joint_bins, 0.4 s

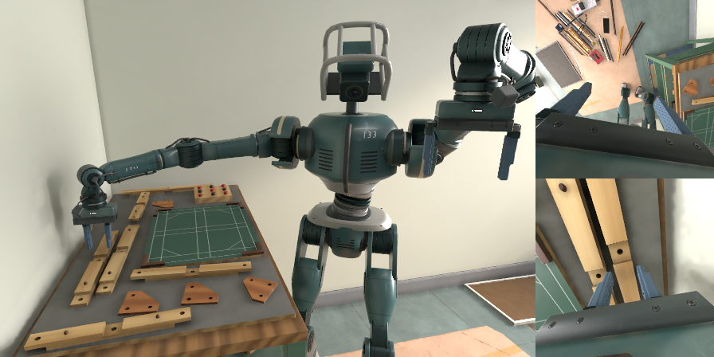R joints 80 66 -84 33 -90 84 -63, 440 -685 59, 2 -2 -100, 50 -86 3, 42. L joints 137 29 -124 68 -51 99 -151, 511 234 366, 0 0 -100, 0 -100 0, 110. Torso joints 380. Base. Camera 1185 81 529, -92 -29 -28, -30 95 -1

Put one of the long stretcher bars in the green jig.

115 121 129 116 134 118 122 97 128 128 128 128 128 128 128 255 128 128 128 128
